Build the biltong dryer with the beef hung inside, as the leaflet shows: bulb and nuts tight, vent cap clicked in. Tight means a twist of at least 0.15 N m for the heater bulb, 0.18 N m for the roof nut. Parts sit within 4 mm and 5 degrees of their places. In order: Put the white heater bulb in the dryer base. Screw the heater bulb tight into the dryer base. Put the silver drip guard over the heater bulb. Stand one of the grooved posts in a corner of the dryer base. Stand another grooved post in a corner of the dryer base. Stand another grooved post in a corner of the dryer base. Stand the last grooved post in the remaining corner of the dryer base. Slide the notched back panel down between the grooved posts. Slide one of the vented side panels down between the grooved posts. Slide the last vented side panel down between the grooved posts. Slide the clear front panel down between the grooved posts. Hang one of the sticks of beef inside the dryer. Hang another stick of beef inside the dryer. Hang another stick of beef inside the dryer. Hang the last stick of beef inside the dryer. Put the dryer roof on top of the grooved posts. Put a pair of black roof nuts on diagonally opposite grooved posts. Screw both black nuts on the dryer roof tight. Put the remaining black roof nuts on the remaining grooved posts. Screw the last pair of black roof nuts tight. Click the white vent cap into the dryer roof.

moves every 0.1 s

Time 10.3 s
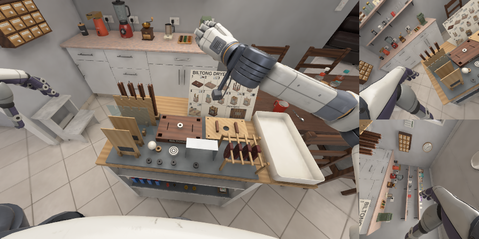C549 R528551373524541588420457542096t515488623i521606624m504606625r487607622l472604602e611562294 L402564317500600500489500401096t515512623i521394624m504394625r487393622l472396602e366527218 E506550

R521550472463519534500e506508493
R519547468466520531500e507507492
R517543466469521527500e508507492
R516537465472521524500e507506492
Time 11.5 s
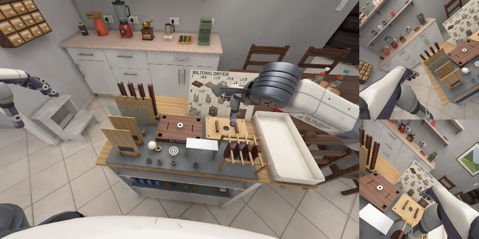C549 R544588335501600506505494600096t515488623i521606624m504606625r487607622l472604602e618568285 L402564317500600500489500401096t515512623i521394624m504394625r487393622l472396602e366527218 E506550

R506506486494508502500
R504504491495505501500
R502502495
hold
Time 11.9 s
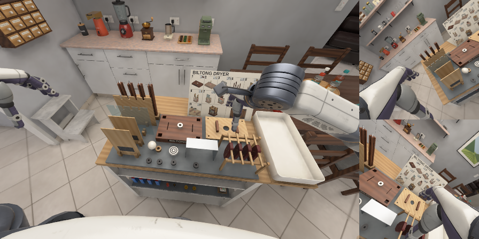C549 R545589331500600500511500599096t515488623i521606624m504606625r487607622l472604602e618569284 L402564317500600500489500401096t515512623i521394624m504394625r487393622l472396602e366527218 E506550

hold
hold
hold
hold
R499500501
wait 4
Li499500500m500510500r500504501
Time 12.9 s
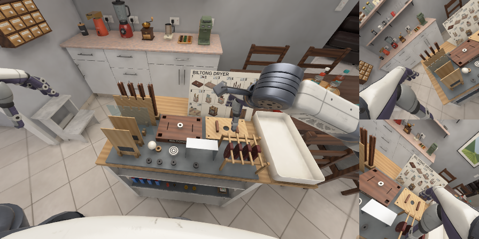C549 R545589331500600500511500599096t515488623i521606624m504606625r487607622l472604602e618569285 L402564317500600500489500401096t515512623i521394624m504394625r487393622l472396602e366527218 E506550

Li497500500m500534493r500524499l501512505
Li495500500m501555471r501558481l505543504
Li495500500m502549457r502559455l507563480
Lm502526462r503537450l505550456
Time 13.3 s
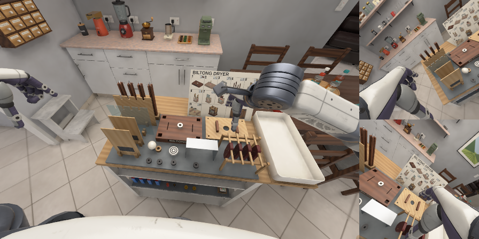C549 R545589331500600500511500599096t515488623i521606624m504606625r487607622l472604602e618569285 L402564317500600500489500401075t515512623i517395624m505449598r488450602l476440605e366527218 E506550

Lm501507480l503521458
Lm500502493r501501489
Lm500501495l500498493
Lm500500496r500500498l500499497
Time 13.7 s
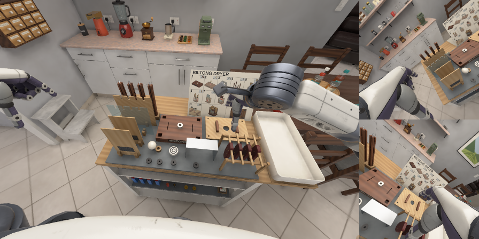C549 R545589331500600500511500599096t515488623i521606624m504606625r487607622l472604602e618569285 L402564317500600500489500401072t515512623i515395624m506457577r490460570l479461563e366527218 E506550

Lr500500496l500500497e496509503
Le491522508
Le488531512
Le489531514
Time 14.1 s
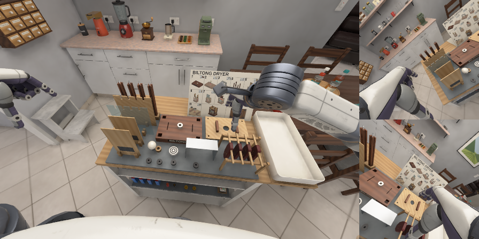C549 R545589331500600500511500599096t515488623i521606624m504606625r487607622l472604602e618569285 L402564317500600500489500401072t515512623i515395624m506456575r490460566l479461560e363534220 E506550

Le491528514
Le493525514
Le494524514
Le495522513
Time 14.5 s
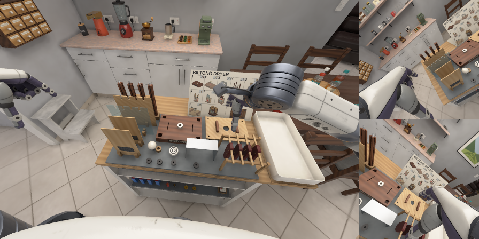C549 R545589331500600500511500599096t515488623i521606624m504606625r487607622l472604602e618569285 L402564317500600500489500401072t515512623i515395624m506456575r490460566l479461560e360544225 E506550

Le496520513
Le496519511
Le497517513
Re500501500 Le498516511
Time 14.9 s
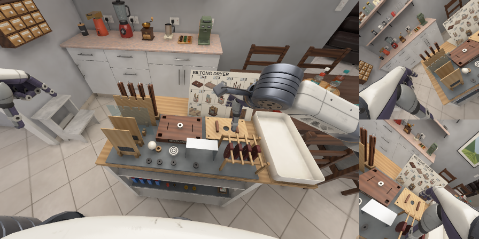C549 R545589331500600500511500599096t515488623i521606624m504606625r487607622l472604602e618569285 L402564317500600500489500401072t515512623i515395624m506456575r490460566l479461560e359551230 E506550

Le499515511
Le499515510
Le499514509
Le500513511
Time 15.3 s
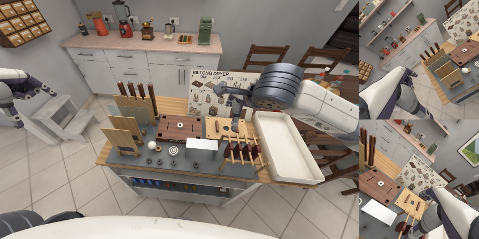C549 R545589331500600500511500599096t515488623i521606624m504606625r487607622l472604602e618569285 L402564317500600500489500401072t515512623i515395624m506456575r490460566l479461560e358557234 E506550

Le500512510
Le500513510
L504501501500499500500t500491502i500515502
L513502505500496500500t500488502i500517502
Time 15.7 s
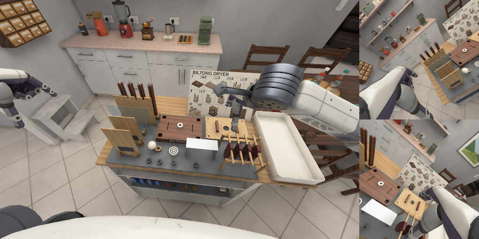C549 R545589331500600500511500599096t515488623i521606624m504606625r487607622l472604602e618569285 L403564317500600500489500401068t515510624i515398625m506456575r490460566l479461560e358561237 E506550

L526506510500493500500t500488501i500515501
L540509516500489500500t500490500i500510500
L550511520500486500500t500491500i500504500
L555512523500484500500t500491500i500504500
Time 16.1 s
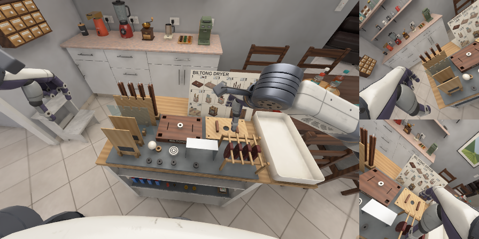C549 R545589331500600500511500599096t515488623i521606624m504606625r487607622l472604602e618569285 L416567322500600500503500400045t515495625i515416626m506456575r490460566l479461560e358553250 E506550

L556512523500483500500t500496500i500506500m500500499e515462572
R500500500 L557512523500483500500t500501500i500501500e524459576
L557511522500483500500t500499500i500502500
L557512522500483500500t500488499i501511499m500500498r500499498l500499498
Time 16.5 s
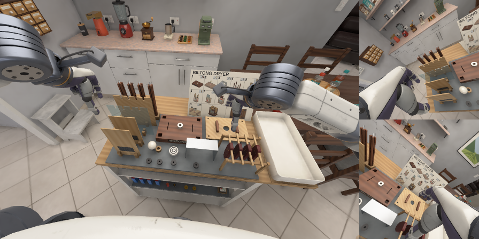C549 R545589331500600500511500599096t515488623i521606624m504606625r487607622l472604602e618569285 L438571330499600500524500403040t515492625i515418626m506456574r490460566l479461560e367538278 E506550

L556515522500484499500t500498500i500499500m500500501r500499500l501500500
L552523521500485499500t500501500l500500501
L544534518500487499500e550490550
L530546512500491500500e537501536
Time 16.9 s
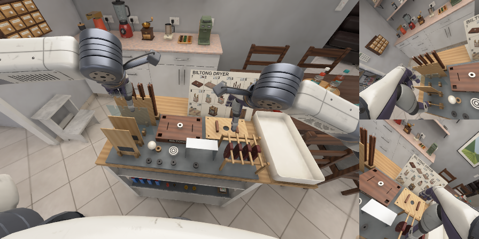C550 R545589331500600500511500599096t515488623i521606624m504606625r487607622l472604602e618569285 L458580338500600499543499410037t515489625i515418626m506456575r490459566l479461560e386531302 E506550

L516554506501495500500e524514524
L506560501e511525516
L501562500e507529512
L499561500e504530509
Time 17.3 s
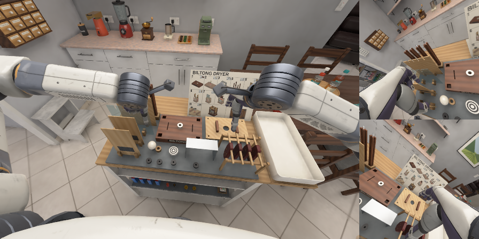C549 R545589331500600500511500599096t515488623i521606624m504606625r487607622l472604602e618569285 L462602340500600500547500412038t515490625i515418626m506456575r490459566l479461560e393538310 E506550

L500562500e506533509
L501561500e506536508
L501559500
L500558499
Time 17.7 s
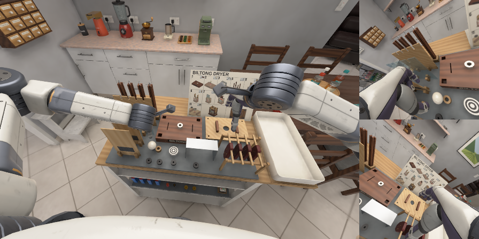C549 R545589331500600500511500599096t515488623i521606624m504606625r487607622l472604602e618569285 L462626340500600500547500412038t515490625i515418626m506456575r490459566l479461560e395552313 E506550

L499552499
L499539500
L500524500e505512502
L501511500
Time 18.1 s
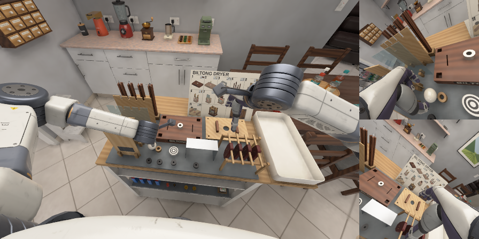C549 R545589331500600500511500599096t515488623i521606624m504606625r487607622l472604602e618569285 L462642340500600500547500412038t515490625i515418626m506456575r490459566l479461560e398561314 E506550

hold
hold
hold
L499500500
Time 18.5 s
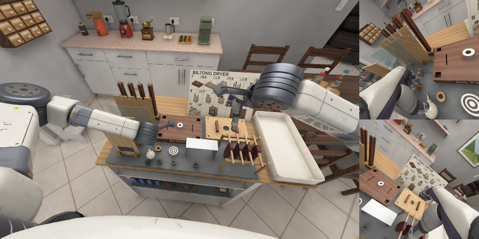C549 R545589331500600500511500599096t515488623i521606624m504606625r487607622l472604602e618569285 L462643340500600500547500412038t515490625i515418626m506456575r490459566l479461560e398561315 E506550

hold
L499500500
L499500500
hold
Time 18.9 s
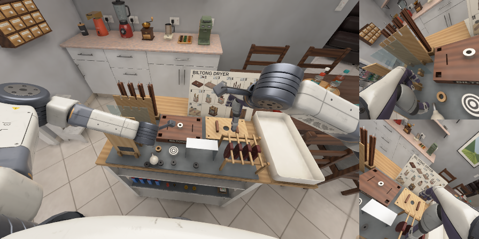C549 R545589331500600500511500599096t515488623i521606624m504606625r487607622l472604602e618569285 L462643340500600500547500412038t515490625i515418626m506456575r490459566l479461560e398561315 E506550

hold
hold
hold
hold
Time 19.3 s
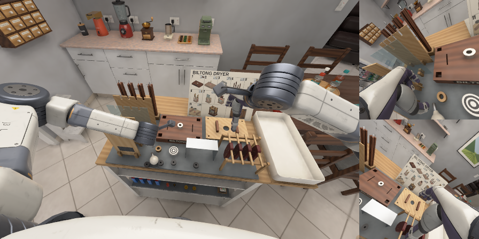C549 R545589331500600500511500599096t515488623i521606624m504606625r487607622l472604602e618569285 L462643340500600500547500412038t515490625i515418626m506456575r490459566l479461560e398561315 E506550

hold
L501501499500503502500t500499500i500501500
L502502497500507504500t500494499i500506499m500500499r500500499l500500499
L504503493499512506500t500498500i500502500r500501500
L506504491499517508500t500493499i500506499r500500499
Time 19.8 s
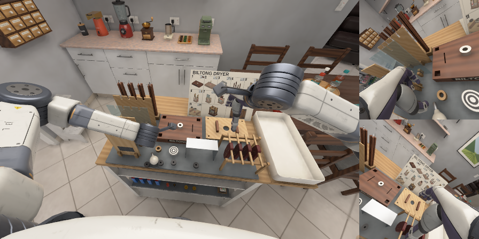C549 R545589331500600500511500599096t515488623i521606624m504606625r487607622l472604602e618569285 L462644339496600500540502408032t515486624i515421625m506456574r490460566l478461559e399561315 E506550

L507506488499521510500t500501500i500498500r499500500e511495507
L507507488500524512500m500500501
L507507487499524513500r500500501
L508507486499525513500e511502506
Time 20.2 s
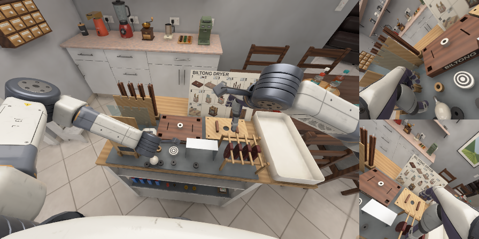C549 R545589331500600500511500599096t515488623i521606624m504606625r487607622l472604602e618569285 L464646334481598503510505401033t515486624i515420625m506456574r490460566l478461559e404560318 E506550

L508507486499525512500e508507503
L507507486499525512500e503512500
L507507486499525512500e500515498
L507508486499525513500e499518497
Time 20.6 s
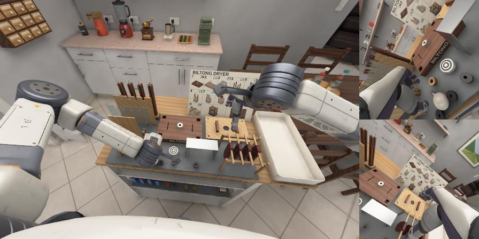C549 R545589331500600500511500599096t515488623i521606624m504606625r487607622l472604602e618569285 L467648329467594510477502403034t515487624i515420625m506456575r490460566l478461559e406563319 E506550

L507508486499525513500e500515498
L507507486499524512500e500515497
L507507485499525512500e498515496
L506508485499525512500e499514496
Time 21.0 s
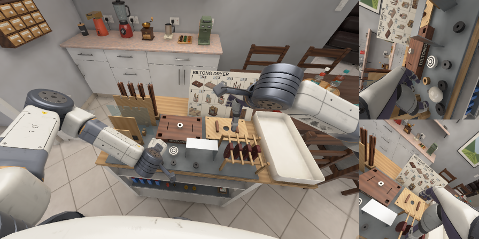C549 R545589331500600500511500599096t515488623i521606624m504606625r487607622l472604602e618569285 L469651324456587522446494416034t515487624i515420625m506456575r490460566l478461559e406570317 E506550

L506508485500525512500e499514496
L505508486500524512500e498513496
L505507487499522511500e498513495
L504505490499518509500e501508497
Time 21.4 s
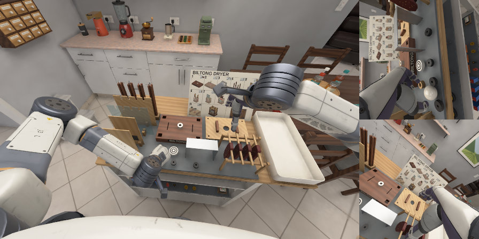C549 R545589331500600500511500599096t515488623i521606624m504606625r487607622l472604602e618569285 L471654319452580537424483437034t515487624i515420625m506456575r490460566l478461559e406575316 E506550

L503504492499513506500e500505498
L502503495500509504500e499504498
Le499503498
hold
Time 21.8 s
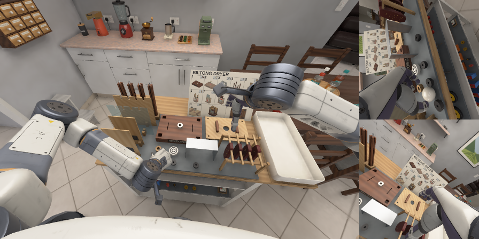C549 R545589331500600500511500599096t515488623i521606624m504606625r487607622l472604602e618569285 L472655317452577543417478448034t515487624i515420625m506456575r490460566l478461559e406577315 E506550

L500500500
hold
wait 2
L497506503
L493512506e490507492
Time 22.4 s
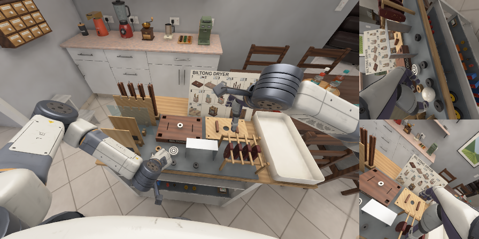C549 R545589331500600500511500599096t515488623i521606624m504606625r487607622l472604602e618569285 L472656318452577543417478448034t515487624i515420625m506456575r490460566l478461559e405577315 E506550

L489518509e482511487
L488518510e484510487
L489516509
L493512507
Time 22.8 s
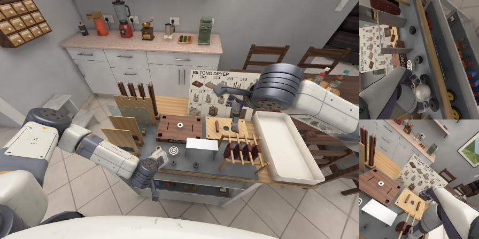C549 R545589331500600500511500599096t515488623i521606624m504606625r487607622l472604602e618569285 L468662321452577543418478448034t515487624i515420625m506456575r490460566l478461559e400580311 E506550

hold
hold
L500500500
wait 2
Lt500494500i500505500
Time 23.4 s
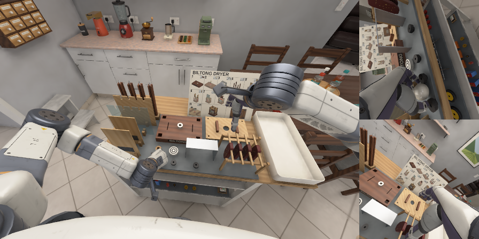C549 R545589331500600500511500599096t515488623i521606624m504606625r487607622l472604602e618569285 L467664322453577543417478448034t515487624i515420625m506456575r490460566l478461559e400580310 E506550

hold
Li500505500
Lt500496500i500505500
Lt500496500
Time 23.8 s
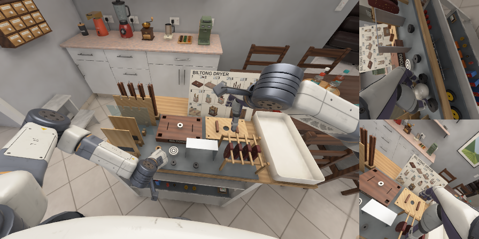C549 R545589331500600500511500599096t515488623i521606624m504606625r487607622l472604602e618569285 L467664322453577543417478448026t515481624i515425625m506456575r490460566l478461559e400580310 E506550

Li500501500
Lt500496499i500504499m500500499r500500499
Lt500491498i501510498m500500497r500500497l501500498
Lt501487497i502515497
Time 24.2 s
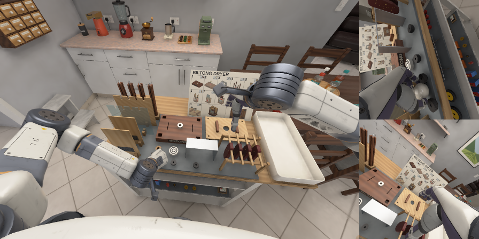C549 R545589331500600500511500599096t515488623i521606624m504606625r487607622l472604602e618569285 L467664322453577543417478448023t515480624i515426625m506456573r490460565l479461559e400580310 E506550

Lm500500497r500500497l501499497
Lt501486497m500500497r500500497
Lm500500497r500500497l501500498
Lm500500497r500500497l500500498
Lm500500497r500500497l500500498
hold
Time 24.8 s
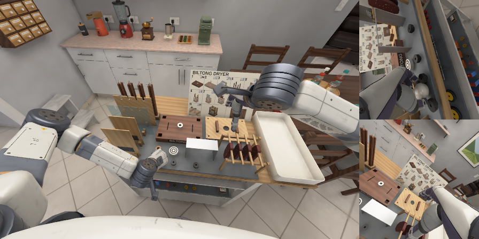C549 R545589331500600500511500599096t515488623i521606624m504606625r487607622l472604602e618569285 L467664322453577543417478448022t515479624i516427625m506456567r490460559l479460554e400580310 E506550

Lm500500497r500499497l500499498
hold
L500494500m500500497l500499498
L500485500m500499498r499499499
L501474502500499499500
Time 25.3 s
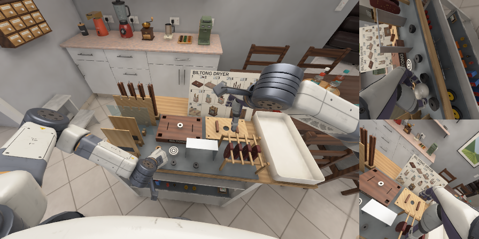C549 R545589331500600500511500599096t515488623i521606624m504606625r487607622l472604602e618569285 L467661322452577543417478448023t515479624i516427625m506456564r490459557l478459551e399579310 E506550

L503467504499496497500
L505467507499492494500r500498499l500499499e494484502
L507472511499488491500e496489501
L509478514500485488500e497494500
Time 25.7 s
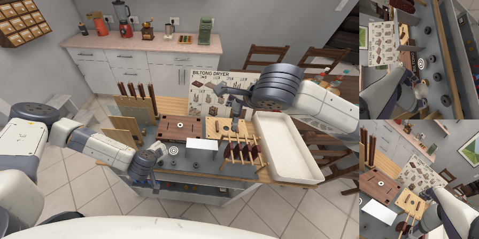C549 R545589331500600500511500599096t515488623i521606624m504606625r487607622l472604602e618569285 L469649324455581538421483441023t515479624i516427625m506455563r490457556l478458551e396574311 E506550

L509483515500483486500e497499498
L510485515500481485500e497501499
L512486517499479483500e500504499
L513485519499477481500e501505499
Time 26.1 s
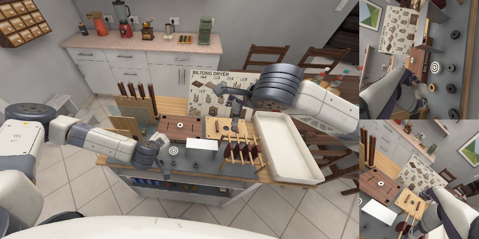C549 R545589331500600500511500599096t515488623i521606624m504606625r487607622l472604602e618569285 L473643330464589527436497423023t515479624i516427625m506455563r490457556l478458550e396574310 E506550

L514484521499476480500e501506499
L513484521499476480500e502507499
L513485521500476480500e504507500
L512487521500475479500t502486498e505508500
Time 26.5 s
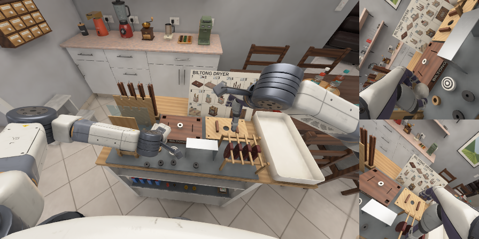C549 R545589331500600500511500599096t515488623i521606624m504606625r487607622l472604602e618569285 L479638337482597516465509407023t515479624i516427625m506455563r490457556l478458550e397576310 E506550

L513489521500475479500
L512492522499475480500
L512493522499476480500
L512494523499476480500
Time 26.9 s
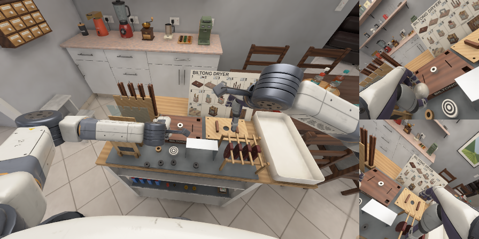C549 R545589331500600500511500599096t515488623i521606624m504606625r487607622l472604602e618569285 L485634346505599513501513401023t516479624i516427625m506455563r490457556l478458550e399581310 E506550

L512497523499476480500e510513501
L511499524500475480500e512513502
L511501525500475479500
L512501525500475479500
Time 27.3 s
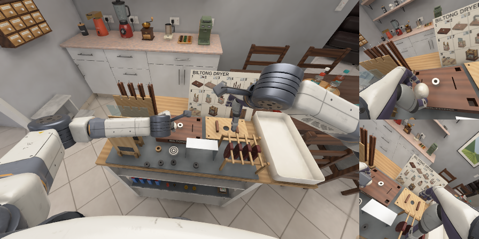C549 R545589331500600500511500599096t515488623i521606624m504606625r487607622l472604602e618569285 L490633355526595517536507407023t516479625i516427625m506455563r490457556l478458550e404586310 E506550

L512502524499476480500
L511502524499476480500
L511502524499476480500e518515500
L511503521500477482500
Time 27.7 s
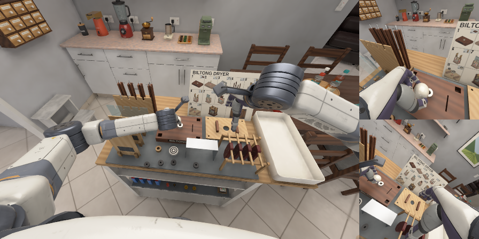C549 R545589331500600500511500599096t515488623i521606624m504606625r487607622l472604602e618569285 L495634365544585527564491424023t516479625i516427625m506455563r490457556l478458550e410593310 E506550

L510504518500480484500
L507508514500485488500
L504513509500491492500
L502513504500496496500
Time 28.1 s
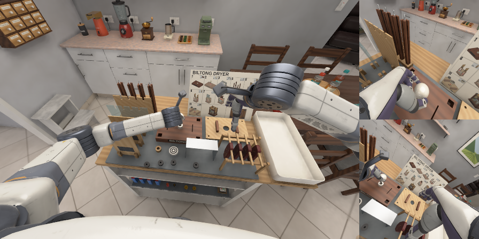C549 R545589331500600500511500599096t515488623i521606624m504606625r487607622l472604602e618569285 L498636371551577537576479439023t516479625i516427625m506455563r490457556l478458550e416598309 E506550

L501508501
hold
hold
hold
L500501500499500500500
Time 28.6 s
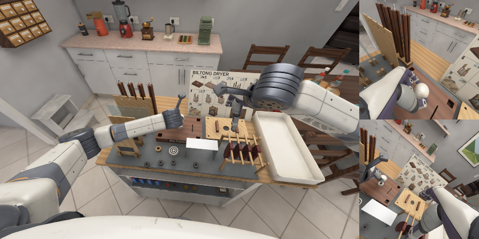C549 R545589331500600500511500599096t515488623i521606624m504606625r487607622l472604602e618569285 L499638371552577538576478440023t516479625i516427625m506455563r490457556l478458550e416600308 E506550

L499503499
L499504499498500500500
L500505499
L500504500
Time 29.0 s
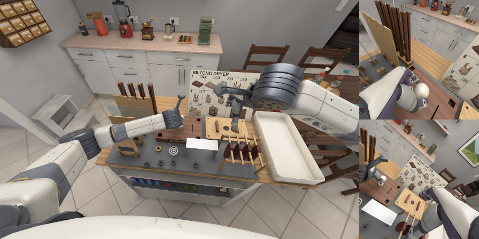C549 R545589331500600500511500599096t515488623i521606624m504606625r487607622l472604602e618569285 L499640371552577536576476440023t516479625i516427625m506455563r490457556l478458550e416600308 E506550

L500504499
L500504499
L500504499
L500505500
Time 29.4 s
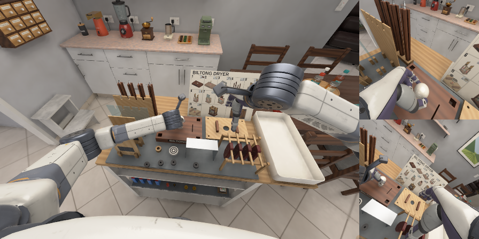C549 R545589331500600500511500599096t515488623i521606624m504606625r487607622l472604602e618569285 L499641371552577536576476440023t516479625i516427625m506455563r490457556l478458550e417601308 E506550

L500505500
L500505500
L500505500e500499501
L500504500
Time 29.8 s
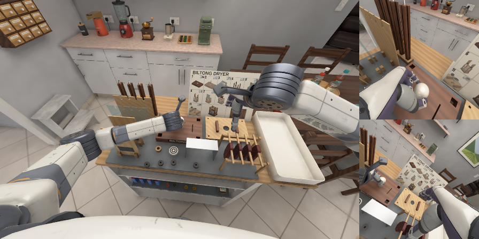C549 R545589331500600500511500599096t515488623i521606624m504606625r487607622l472604602e618569285 L499643371552577536576476440023t516479625i516427625m506455563r490457556l478458550e417601307 E506550

L500502501500499499500
hold
L500502500499500500500
L500500500
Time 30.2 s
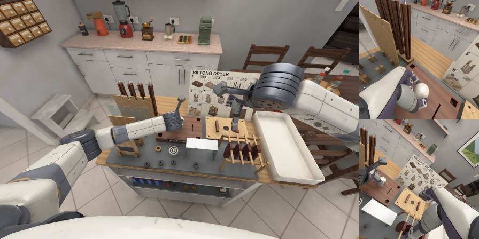C549 R545589331500600500511500599096t515488623i521606624m504606625r487607622l472604602e618569285 L499644371552577536577476440023t516479625i516427625m506455563r490457556l478458550e417601308 E506550

L499500501500500500500
hold
hold
L500500500
hold
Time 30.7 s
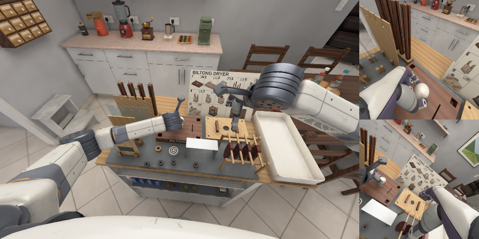C549 R545589331500600500511500599096t515488623i521606624m504606625r487607622l472604602e618569285 L498643371553577536577476440023t516479625i516427625m506455563r490457556l478458550e416601308 E506550

L499500501500502500500
L499500501500507500500
L498500502500512500500
L498501502500518500500
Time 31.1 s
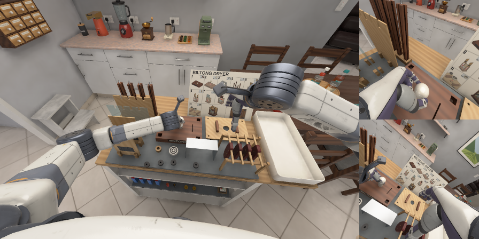C549 R545589331500600500511500599096t515488623i521606624m504606625r487607622l472604602e618569285 L498643371555577532572476435023t516480625i516427625m506455563r490457556l478458550e414600307 E506550

L498501503500521500500
L498500503500522500500
L499500503499522500500e482484501
L499500503499523500500
